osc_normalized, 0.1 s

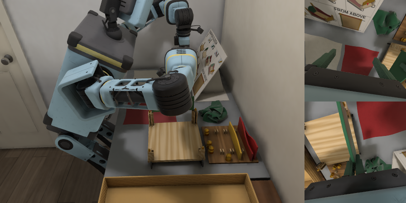R 399 -122 930, 0 -1 -100, 0 100 -1, 6. L 437 130 1010, -1 1 -100, -1 -100 -1, 110. Base. Camera 318 -961 1527, -4 81 -58, 100 0 -7

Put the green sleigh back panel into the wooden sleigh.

[0.002, 0.001, -0.014, 0.000, 0.000, 0.000, 1.00, 0.000, 0.000, 0.000, 0.000, 0.000, 0.000, -1.00, 0.000, 0.000, 0.000]
